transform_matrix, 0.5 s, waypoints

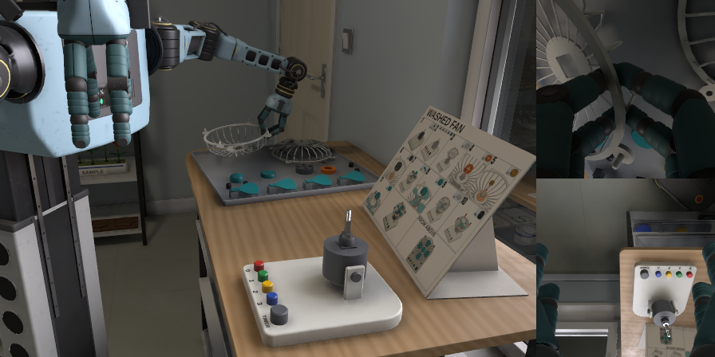R 343 -289 371, 0 0 -100, -57 82 0, 112, tips 19 -66 131, 19 66 131, -19 66 131, -19 -66 131. L 172 680 104, -34 -14 -93, 86 36 -37, 0, tips 21 -1 127, 19 -9 132, -19 -6 130, -19 4 129. Base. Camera 673 -687 483, -32 88 -34, 94 34 1
right matrix: -0.821 -0.571 -0.003 0.343 -0.571 0.821 0.001 -0.289 0.002 0.003 -1.000 0.371; gripper: 0.112; thumb: 0.019 -0.066 0.131; index: 0.019 0.066 0.131; middle: -0.019 0.066 0.131; ring: -0.019 -0.066 0.131
left matrix: -0.384 0.856 -0.345 0.172 0.923 0.359 -0.136 0.680 0.008 -0.371 -0.929 0.104; gripper: 0.000; thumb: 0.021 -0.001 0.127; index: 0.019 -0.009 0.132; middle: -0.019 -0.006 0.130; ring: -0.019 0.004 0.129
base: 0.000 0.000 0.000

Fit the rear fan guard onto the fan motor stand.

right matrix: -0.821 -0.571 -0.003 0.342 -0.571 0.821 0.002 -0.290 0.001 0.003 -1.000 0.371
left matrix: 0.192 0.905 -0.379 0.241 0.981 -0.181 0.064 0.564 -0.011 -0.385 -0.923 0.165; thumb: 0.018 -0.019 0.115; index: 0.019 0.027 0.105; middle: -0.019 0.026 0.106; ring: -0.019 -0.027 0.106
